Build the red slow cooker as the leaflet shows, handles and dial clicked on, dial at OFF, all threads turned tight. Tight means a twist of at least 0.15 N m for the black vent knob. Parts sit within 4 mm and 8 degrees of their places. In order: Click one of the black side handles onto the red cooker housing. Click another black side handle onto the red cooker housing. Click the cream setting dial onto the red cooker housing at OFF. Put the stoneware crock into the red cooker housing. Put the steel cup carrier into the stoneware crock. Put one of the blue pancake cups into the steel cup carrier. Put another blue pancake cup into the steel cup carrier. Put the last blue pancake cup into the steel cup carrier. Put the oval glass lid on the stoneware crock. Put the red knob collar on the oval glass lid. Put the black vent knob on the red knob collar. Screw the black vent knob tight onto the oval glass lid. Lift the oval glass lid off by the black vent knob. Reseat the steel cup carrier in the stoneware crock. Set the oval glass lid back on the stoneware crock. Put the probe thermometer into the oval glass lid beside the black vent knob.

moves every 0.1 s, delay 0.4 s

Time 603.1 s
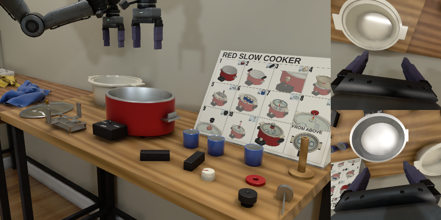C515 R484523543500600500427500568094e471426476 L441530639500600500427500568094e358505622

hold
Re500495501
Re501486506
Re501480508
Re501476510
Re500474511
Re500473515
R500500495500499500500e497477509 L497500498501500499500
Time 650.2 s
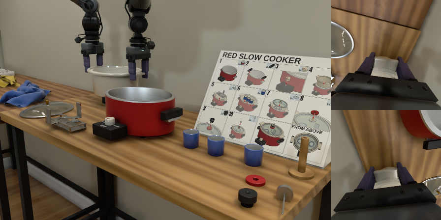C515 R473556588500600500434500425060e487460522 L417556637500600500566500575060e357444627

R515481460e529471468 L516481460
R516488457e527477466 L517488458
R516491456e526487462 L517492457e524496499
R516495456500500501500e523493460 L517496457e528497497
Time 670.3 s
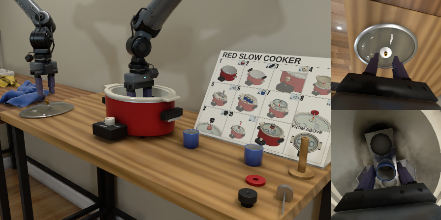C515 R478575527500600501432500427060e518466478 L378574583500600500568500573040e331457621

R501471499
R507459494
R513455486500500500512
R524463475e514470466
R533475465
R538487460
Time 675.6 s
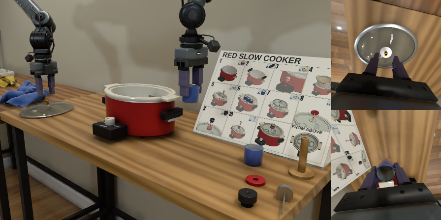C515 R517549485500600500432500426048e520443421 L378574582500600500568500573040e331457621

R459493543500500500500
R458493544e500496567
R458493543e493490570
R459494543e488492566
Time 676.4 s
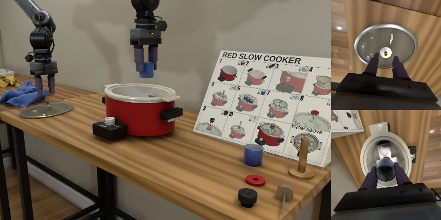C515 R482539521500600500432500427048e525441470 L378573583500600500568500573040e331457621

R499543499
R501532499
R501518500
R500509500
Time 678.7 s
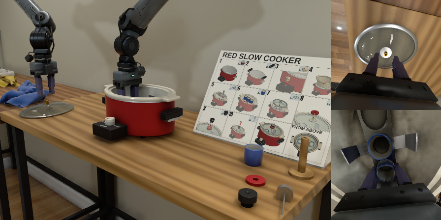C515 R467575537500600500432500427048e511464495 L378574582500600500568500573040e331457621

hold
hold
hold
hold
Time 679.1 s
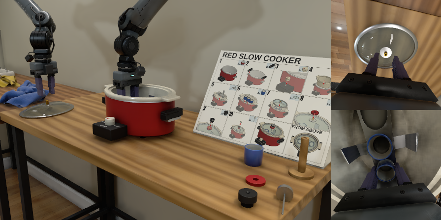C515 R467575537500600500432500427048e511464495 L378574583500600500568500573040e331457621

R500485500
R501468499
R505454497
R509448492500500500512e516466487
R521456480e520466473
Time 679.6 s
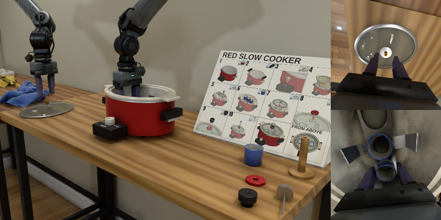C515 R467575537500600500432500427060e511464495 L378574583500600500568500573040e331457621

R533469468e522472457
R541486461e520482446
R543500459e515492441
R544507458e510496439
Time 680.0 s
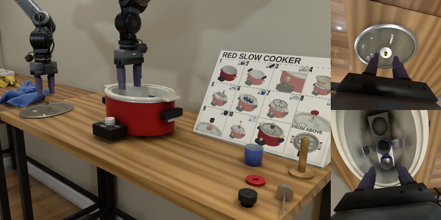C515 R470554534500600501432501427060e517452491 L378574583500600500568500573040e331457621

R545508458e505495441
R545508458e500495444
R544508459e496497446
R544508458e493496449
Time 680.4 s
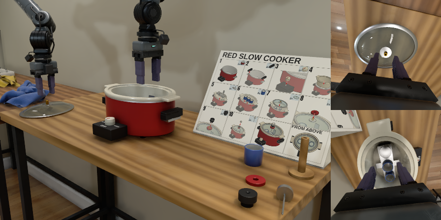C515 R488550517500600500432500427060e525444468 L378573583500600500568500573040e331457621

R545508459e489503451
R545508459
R544508458
R545507459
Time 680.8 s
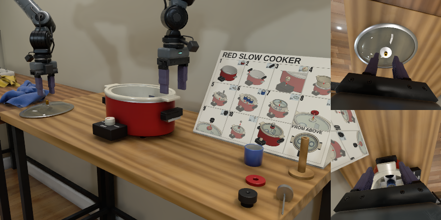C515 R508553498500600500432500427072e526442442 L378573582500600500568500573040e331457621

R544507458
R544508459
R544510459
R541517462
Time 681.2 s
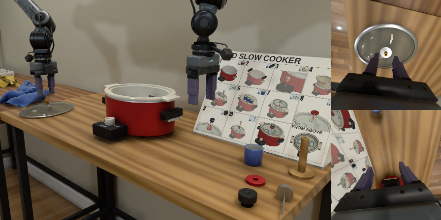C515 R529557480500600500432500427072e521443423 L378573582500600500568500573040e331457621

R536524466
R524526478
R513525489
R505518496
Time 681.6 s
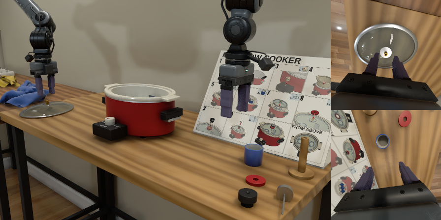C515 R548561461500600501432500427072e517443414 L378574582500600500568500573040e331457621

R501510499
hold
hold
hold
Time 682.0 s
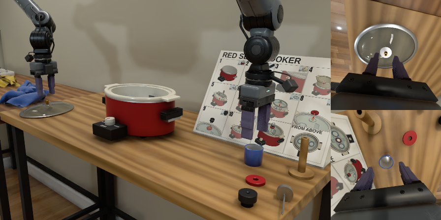C515 R558572453499600500432500427072e518448419 L378574583500600500568500573040e331457621

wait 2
R499510499
R499520499
R499523500
R500521501
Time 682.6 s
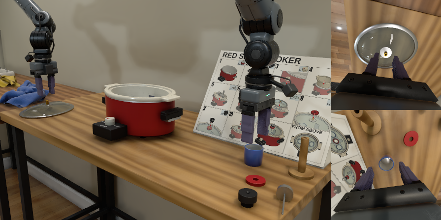C515 R558574453500600500432500427072e519449420 L378574583500600500568500573040e331457621

R500516500
R500511500
R500506500
hold
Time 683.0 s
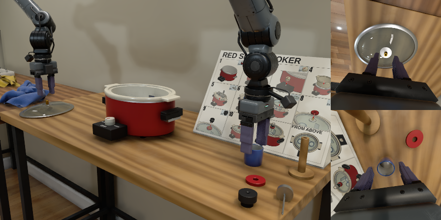C515 R558582452500600500432500427072e520453423 L378574583500600500568500573040e331457621

hold
R500499500500500500472
hold
R500500500
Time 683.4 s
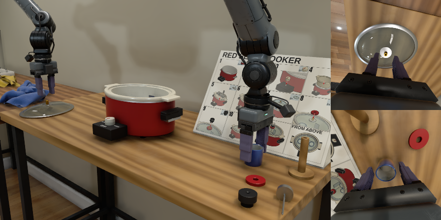C515 R557586452500600500432500427072e520456426 L378574583500600500568500573040e331457621

hold
hold
hold
hold
hold
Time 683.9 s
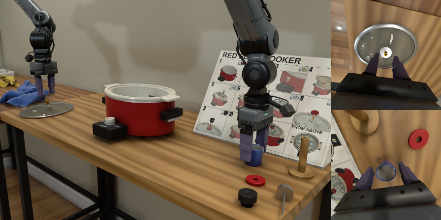C515 R557586452500600500432500427072e520456426 L378574583500600500568500573040e331457621

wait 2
R498484502
R493468506
R484459516
R472458527e496478483
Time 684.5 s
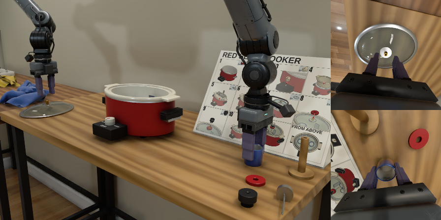C515 R557586453500600500432500427048e520456426 L378574583500600500568500573040e331457621

R464463535
R460469538
R457473539
R457473540
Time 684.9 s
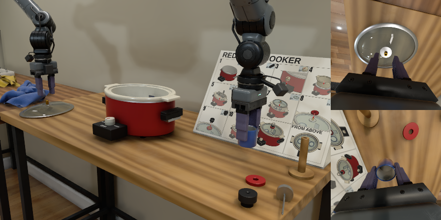C515 R552572458500600500432501427048e518449419 L378574582500600500568500573040e331457621

R458473541e508495516
R458473541e511493523
R458473540
R458473539
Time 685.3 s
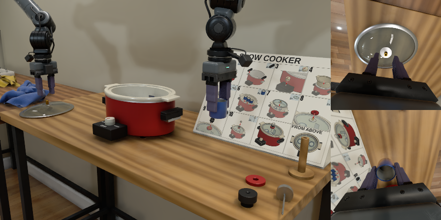C515 R534558474500600500432500427048e518444416 L378574582500600500568500573040e331457621

R458473540
R458475541
R457485541e509496555
R458500538e505502558
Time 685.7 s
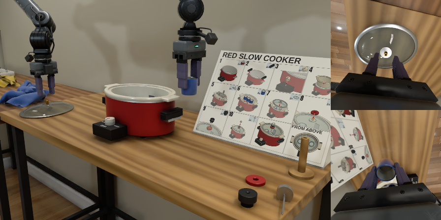C515 R515545492500600500432501427048e522442426 L378574582500600500568500573040e331457621

R470525528e500516546
R483546516e496529530
R493547506e496527514
R499537500e497520504
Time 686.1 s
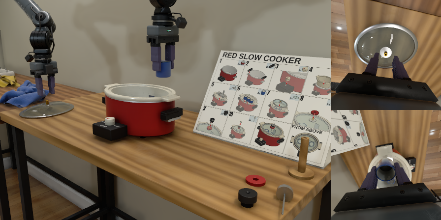C515 R496537510500600500432500427048e526440447 L378573583500600500568500573040e331457621

R502522499e498511501
R501511499
R501504500
hold
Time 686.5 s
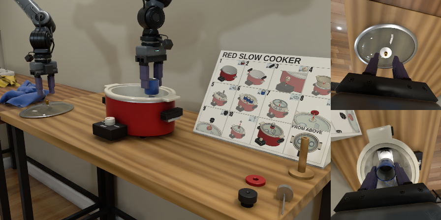C515 R489554517500600500432500427048e525450462 L378573583500600500568500573040e331457621

R500500500
R500500500
hold
hold
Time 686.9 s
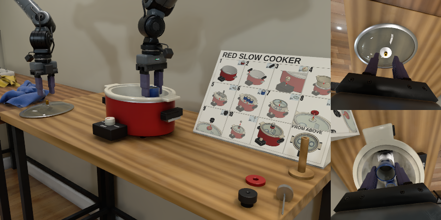C515 R489559516500600500432500427048e525453463 L378574583500600500568500573040e331457621

hold
R500513500 L500512500
R500526500 L501524499
R499530500 L500524499
R500528500 L500517500
R500522500 L500508501
R499514500 L500502500
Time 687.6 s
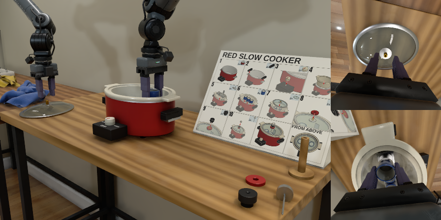C515 R489563516500600500432500427048e524454463 L378577583500600500568500573040e332458621

R500507500
hold
hold
R500500500
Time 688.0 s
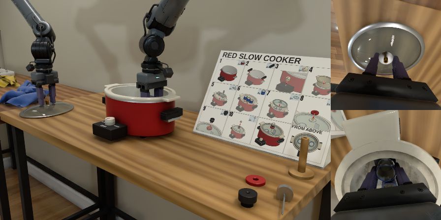C515 R489574516500600500432500427048e522462465 L378583582500600500568500573040e335463620

R500500500500500500512 L500500500500500500460
hold
hold
hold
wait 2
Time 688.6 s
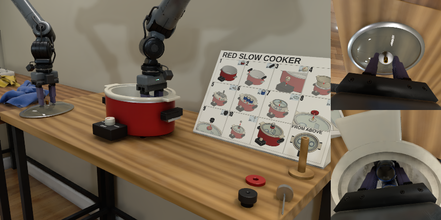C515 R489575516500600500432500427048e522463465 L378583582500600500568500573040e334463620

hold
hold
hold
hold
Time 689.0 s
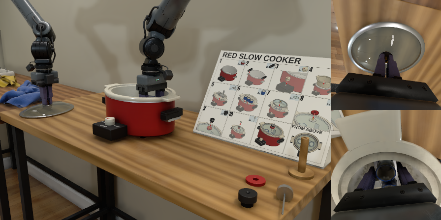C515 R489575516500600500432500427060e522463465 L378583582500600500568500573011e335463620

R500484500 L500485500
R500466500e507479496 L500468500
R501451501e508470494 L503454499e489477503
R502445497500500500508e508468488 L508444497500501500500
R513457481 L518445490500507500500
R525476464 L528452484500514500500
R533495452 L540464476500522500500
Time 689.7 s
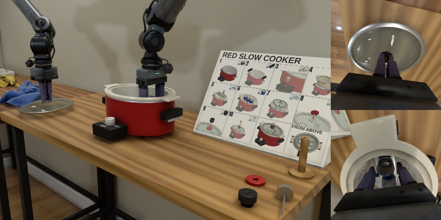C515 R489568516500600501432500427060e523458464 L378577582500600500568500573011e332459621

R535509450 L548474473500527500500
R536515449 L552481471500528500500e588497501
R536515449 L552484471500528500500e590485492
R536515449 L552485471500527500500e582481485
